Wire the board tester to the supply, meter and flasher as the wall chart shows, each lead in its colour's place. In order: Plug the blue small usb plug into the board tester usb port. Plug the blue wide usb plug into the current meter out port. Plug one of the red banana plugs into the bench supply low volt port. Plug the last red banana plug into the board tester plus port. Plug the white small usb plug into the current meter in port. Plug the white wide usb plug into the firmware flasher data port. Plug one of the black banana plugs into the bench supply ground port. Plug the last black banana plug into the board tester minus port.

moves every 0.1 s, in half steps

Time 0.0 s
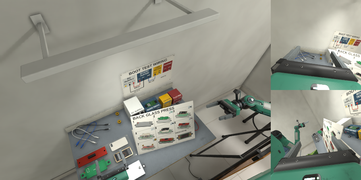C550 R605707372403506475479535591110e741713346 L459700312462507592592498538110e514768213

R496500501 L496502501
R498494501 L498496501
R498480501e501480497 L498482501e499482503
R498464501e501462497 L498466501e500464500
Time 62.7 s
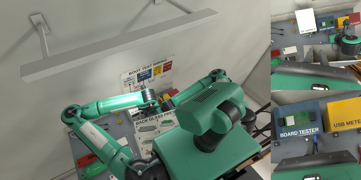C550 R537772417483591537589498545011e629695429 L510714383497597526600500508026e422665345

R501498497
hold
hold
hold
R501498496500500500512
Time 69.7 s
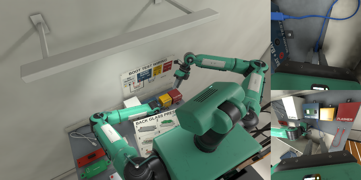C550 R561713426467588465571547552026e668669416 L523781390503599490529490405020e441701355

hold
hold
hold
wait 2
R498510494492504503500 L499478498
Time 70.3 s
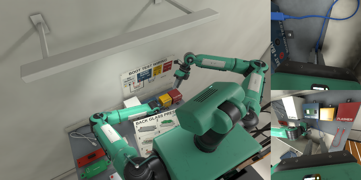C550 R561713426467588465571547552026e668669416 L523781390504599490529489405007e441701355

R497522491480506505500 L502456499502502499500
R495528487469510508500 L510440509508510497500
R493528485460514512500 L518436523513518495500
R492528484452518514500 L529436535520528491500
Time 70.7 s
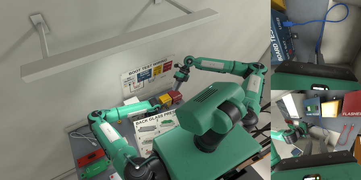C550 R560718424459577451571561535026e669674416 L525770393505600495523494403007e440695357

R490530482453518516500 L535438541527536487500
R484532478463514515500 L537442540530542481500
R480532473476508510500 L534446539530546477500
R480526473489504506500 L532452533529548473500
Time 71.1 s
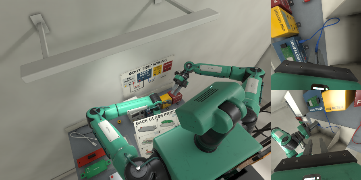C550 R557725420447556437566574510026e670681414 L533758402518598511494512401007e439691357

R484516478496502501500 L532454531526548472500
R491508486 L534452531524546471500
R495504491 L536448532521546470500
L538446531519544468500
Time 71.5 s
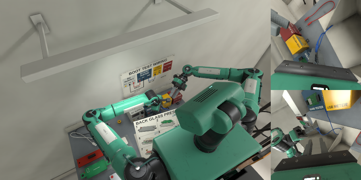C550 R555728417446554436566575508026e669683415 L540749409543589516466533412007e435691354

L538444531514542468500
R499498496 L536446530510534473500
L531450528508526480500
L523464518506516485500
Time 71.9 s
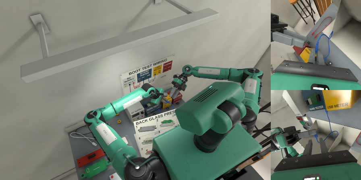C550 R555728417446555436566575508026e669683415 L548738416563577510453547426007e438694356

L513478508503510490500
L505488503
L503490501
L502494499
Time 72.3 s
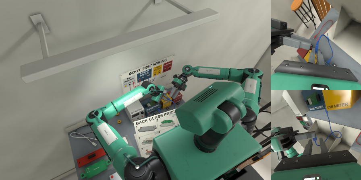C550 R555728417446555436566575508026e669683415 L550735417566575508452550428007e440695356

hold
L499498498
hold
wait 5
R494496489503498503500
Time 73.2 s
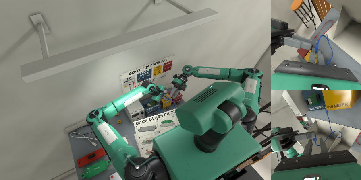C550 R555728417446555436566575508026e669683415 L550734418566575508452550428007e440695357

R490496482504496505500
R486502477
R484508478501500502500
R486510484
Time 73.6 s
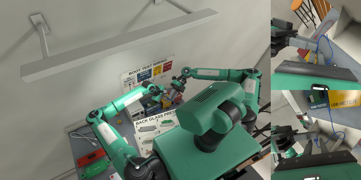C550 R552729413445554436564576510026e668684415 L550734418566575508452550428007e440695357

R491506486
R494504489
hold
hold
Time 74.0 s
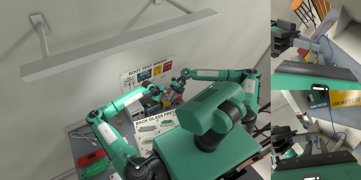C550 R551730412445554436564576510026e667684415 L550734418566575508452550428007e440695357

R499498496500500500474
hold
hold
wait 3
L501498497500500500525
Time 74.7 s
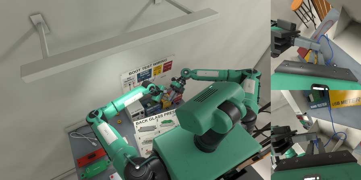C550 R551730412445554436564576510015e667684415 L550734418566575508452550428007e440695357

hold
hold
hold
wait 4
L497498497
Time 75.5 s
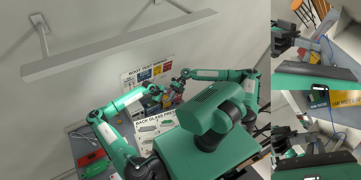C550 R551730412445554436564576510015e667684415 L550734418566575507451550428032e440695357

hold
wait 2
R499498498
R501500497 L496496495
R512508492504500499500 L485484494
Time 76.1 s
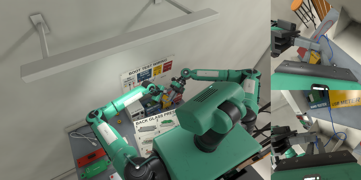C550 R551731412445554436564576510015e668684415 L549734417566575507451550428032e440695357

R523522488507500496500 L472470493
R520542489516500490500 L451466485501498502500
R507558489526500483500e490494508 L428472476499498503497
R497564491536500475500e479486518 L402482466497496505500
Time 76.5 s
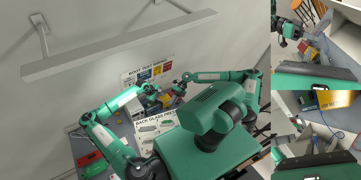C550 R554741410451567445570568520015e669684414 L538728414565576508452549427029e432691351

R494562496543502471500 L383494455496494508500e427478428
R498558501549502469500 L377502449495492510500e426474419
R503554503548502467500 L376506447493490511500
R506554506548500467500 L374508448492488513500
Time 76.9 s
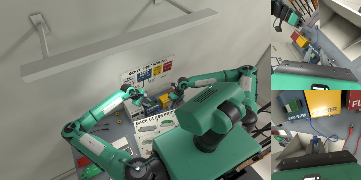C550 R554754411469591472584540537015e663680419 L512729405559580510454543423029e417687335

R505554509548500467500 L375508449491486516500
R506556511547500469500 L378510451491486516497
R504558511543502471500 L378512451489484518500
R503556514535502478500 L380520450487482519500e467476420
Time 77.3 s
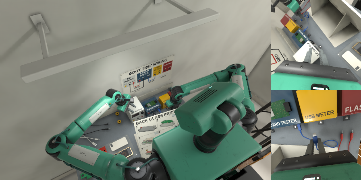C550 R555766413490599502589508544015e650682425 L485731395547588510458532415026e406682316

R499548515524500483500 L382528451486482520500e473478427
R494534521512500492500 L385538453485482518500e479484431
R491518522 L388544456485482518500
R492508520 L392552454487484517497
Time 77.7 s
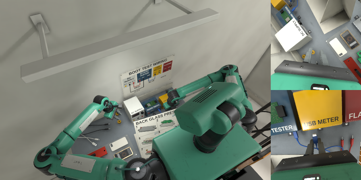C550 R553772418495599510590500544015e643686427 L461740385535593506467518407026e401679300

R494502513 L392556454486484515500
R496500508 L391556453486486513500
R497498505 L391556453487486513500
L389558453489488512500
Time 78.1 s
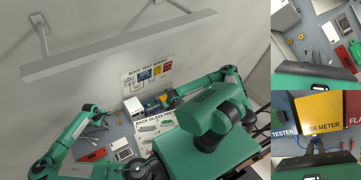C550 R553773420495599510590500544015e642686428 L437752376526597500476507403023e399680289

R501498502 L389558453491490510500e498500463
L396558455492492507500e499500473
R500500500 L406558460494494506500
L435562469497496505500
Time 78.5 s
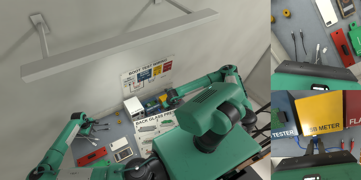C550 R552773420495599510590500544015e642686428 L416765367521598496481501402023e399680282

L466560480
L489544491499498503500
L499528498
L504514501
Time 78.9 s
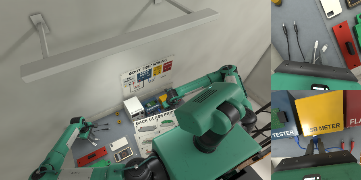C550 R552773420495599510590500544015e642686428 L413774366521598496482500402023e400684282

L504508501
hold
R502498499 L504500499
hold
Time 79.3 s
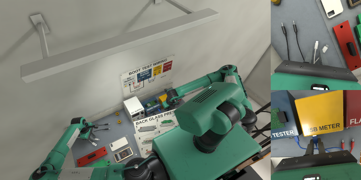C550 R552773420495599510590500544015e642686428 L414775366520598496482500402023e400684282

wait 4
R504498501 L503496501
hold
R504500499
L504498499
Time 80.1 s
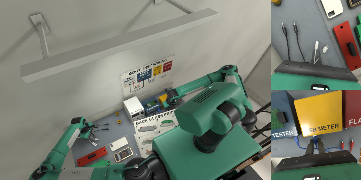C550 R553773420495599510590500544015e642686427 L414775366520598496482500402023e400684282

hold
R502498499502500499500
R501498502504500501500
R501498502507500502500
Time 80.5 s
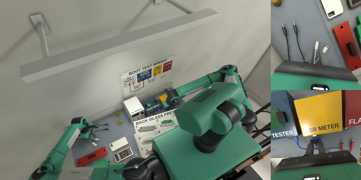C550 R553773420495599511590500544015e642686428 L414775366520598496482500402023e400684282

R499498504
R498498507
R497498510
R495498510
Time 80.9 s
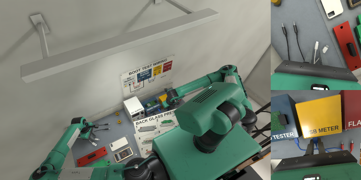C550 R552773422494599513590499544015e642686428 L414775366520598496482500402023e400684282

R495498510
R496500512
R494500515
R493500517
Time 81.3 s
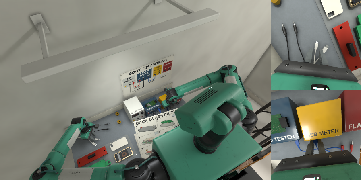C550 R551773423495599512590499544015e641686428 L414775366520598496482500402023e400684282

R492500520
R490500520503500503500
R492500520
R489498525506500504500
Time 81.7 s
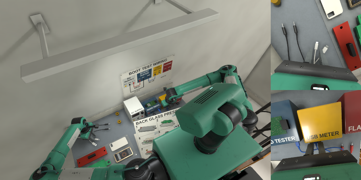C550 R551773424495599512590499545015e641686428 L414775366520598496482500402023e400684283

R500500500500500500500
hold
R500500500
hold
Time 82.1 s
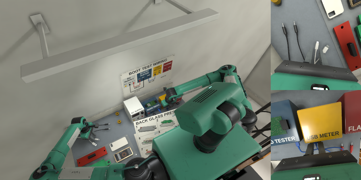C550 R551773424495599512590499544015e641686428 L414775366520598496482500402023e400684283

hold
R500500500
R501500497
hold
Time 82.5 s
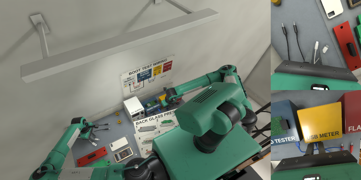C550 R551773424495599512590499545015e641686428 L414775366520598496482500402023e400684282

hold
hold
R501500497500500500512
hold
hold
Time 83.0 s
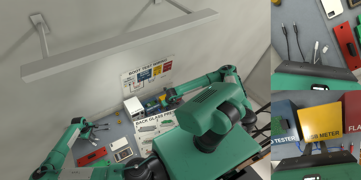C550 R551773424495599512590499545027e641686428 L414775366520598496482500402023e400684282

hold
R504488499
R503472497
R513460495
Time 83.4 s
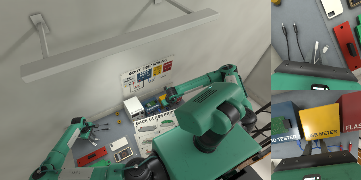C550 R551769423495599512590499545027e642685428 L414775366520598496482500402023e400684282

R532456493
R561466494498502501497e557472483
R591480494498504501500
R613494496497504499497
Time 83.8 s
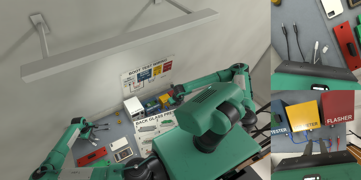C550 R566763422495599512590500543022e654680424 L414775366520598496482500402023e400684282

R623502496497506499500
R621508495497506499500
R610514494497504499500
R585524496e563490449
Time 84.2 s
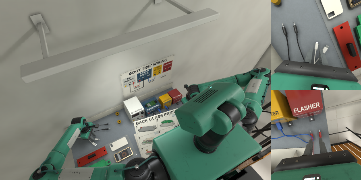C550 R589766421496599510592500540022e676678409 L414775366520598496482500402023e400684282

R552538499e528498476
R523540501
R507530502
R500518500
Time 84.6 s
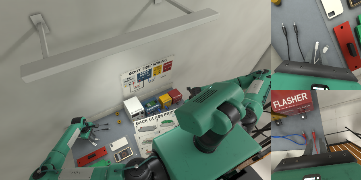C550 R594773422496599510592500540022e680678406 L414775366520598496482500402023e400684282

R499510498500502500500
R501504497
R501502497
hold
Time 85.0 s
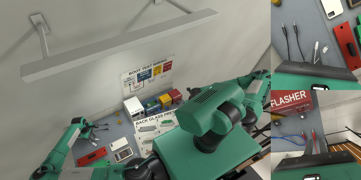C550 R594775422496599510592500539022e679679407 L414775366520598496482500402023e400684282

hold
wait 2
R500500500
R494502502500498500500
R492504501
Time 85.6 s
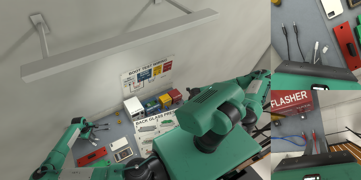C550 R593775422496599509592500540022e679679407 L414775366520598496482500402023e400684282

R490504501
R494504502
R499504503
R501506502
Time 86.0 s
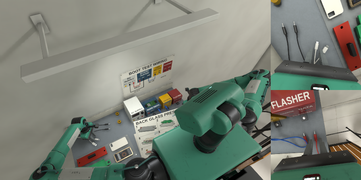C550 R592776423496599509592500540022e677680408 L414775366520598496482500402023e400684282

R501506502
R500508500
R500510500
R500510500
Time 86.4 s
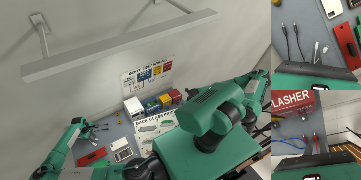C550 R592778423496599509592500540022e677681409 L414775366520598496482500402023e400684282

R501510497
R503508495
R503508495
R501508497
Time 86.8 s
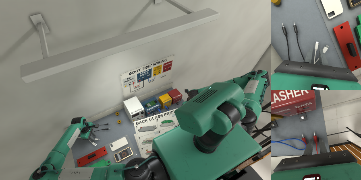C550 R592780423496599509592500540022e676682409 L414775366520598496482500402023e400684282

R501508497
R502498499
hold
hold
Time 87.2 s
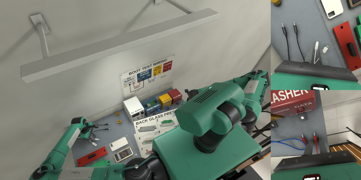C550 R592780423496599509592500540022e676682409 L414775366520598496482500402023e400684282

hold
hold
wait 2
R502498499500498500478
hold
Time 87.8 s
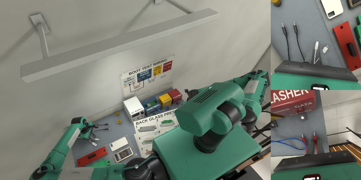C550 R592780423496599509591500541010e676682409 L414775366520598496482500402023e400684282

hold
hold
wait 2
R499478498
R501456497
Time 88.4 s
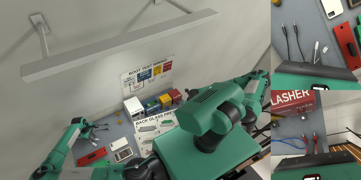C550 R592777423496599509591500541009e677681409 L414775366520598496482500402023e400684282

R503432497
R506416494
R509400489497500499500
R511392488495502497500
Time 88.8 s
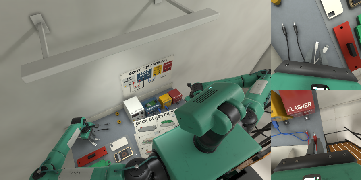C550 R593759421496600509591500541009e682676404 L414775366520598496482500402023e400684282

R513388487493500498500e523462480
R514386487493500498500
R514386487492500496500
R514386487492500496500
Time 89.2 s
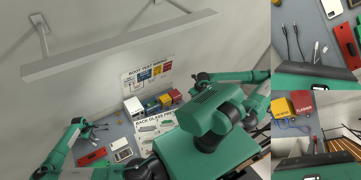C550 R596735419498600504591500541009e688669399 L414775366520598496482500402023e400685282

R513388487494500496500
R513392487495500497500
R511402488495500497500
R511418490
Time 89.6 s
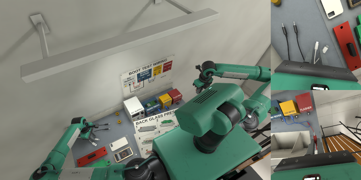C550 R599714416500600501591500541009e690665396 L414775366520598496482500402023e400685282

R508444493
R504466494
R501482497
R501490497
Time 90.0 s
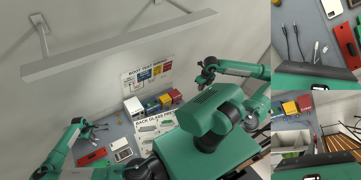C550 R600707416500600501591500541009e690664396 L414775366520598496482500402023e400685282

R501494497
hold
hold
hold
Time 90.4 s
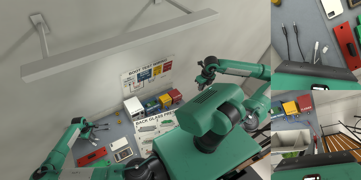C550 R600707416500600501591500541009e690664396 L414775366520598496482500402023e400685282

hold
hold
hold
hold
